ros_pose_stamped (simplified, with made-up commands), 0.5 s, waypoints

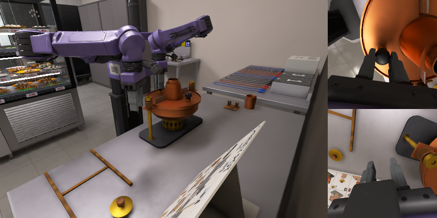R 430 -341 221, 0 0 -100, -45 89 0, 32. L 311 -92 214, 1 -1 -100, 89 -46 1, 29. Base. Camera 873 -686 455, -61 67 -41, 75 66 -2
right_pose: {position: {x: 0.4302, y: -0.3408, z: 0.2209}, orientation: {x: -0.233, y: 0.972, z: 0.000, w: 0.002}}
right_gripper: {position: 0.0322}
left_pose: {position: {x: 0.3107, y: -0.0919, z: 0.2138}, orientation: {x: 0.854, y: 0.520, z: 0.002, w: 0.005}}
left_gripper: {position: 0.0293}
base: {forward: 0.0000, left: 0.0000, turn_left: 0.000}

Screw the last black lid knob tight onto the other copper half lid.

right_pose: {position: {x: 0.4306, y: -0.3399, z: 0.2211}, orientation: {x: -0.233, y: 0.972, z: 0.000, w: 0.002}}
left_pose: {position: {x: 0.3108, y: -0.0921, z: 0.2135}, orientation: {x: 1.000, y: 0.007, z: 0.006, w: 0.004}}
left_gripper: {position: 0.0203}
base: {forward: 0.0002, left: 0.0000, turn_left: 0.000}
